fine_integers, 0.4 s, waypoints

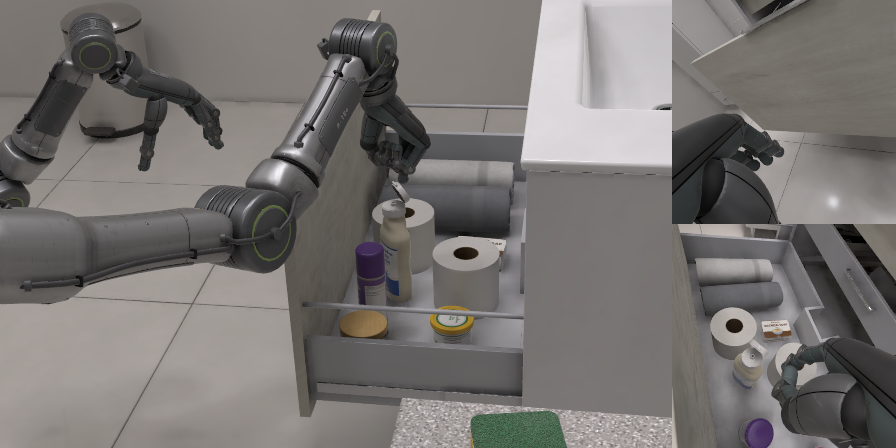R 787 2 278, -34 13 -93, 94 0 -34, 0, tips 39 93 113, 35 131 144, 6 48 76, -12 45 70, -26 44 65. L 623 338 259, 0 0 -100, -100 0 0, 114, tips 18 13 147, 25 -124 148, 5 -124 149, -15 -125 145, -33 -123 122. Camera -63 -1275 1062, 45 75 -49, 83 -55 -7
78664,232,27815,-20008,-19503,2190,0,3925,9304,11271,3462,13098,14428,625,4797,7624,-1172,4488,7016,-2626,4427,6524,62287,33833,25909,22207,-22195,-11,11420,1788,1259,14701,2510,-12408,14843,479,-12449,14910,-1494,-12512,14471,-3345,-12295,12239

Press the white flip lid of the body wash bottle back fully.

79769,4119,27775,-19678,-18893,2463,0,3917,9311,11276,3466,13078,14435,634,4749,7664,-1176,4494,7009,-2604,4432,6512,62283,33826,25905,22209,-22196,-3,11420,1788,1259,14701,2510,-12408,14843,478,-12449,14910,-1494,-12512,14471,-3345,-12295,12239
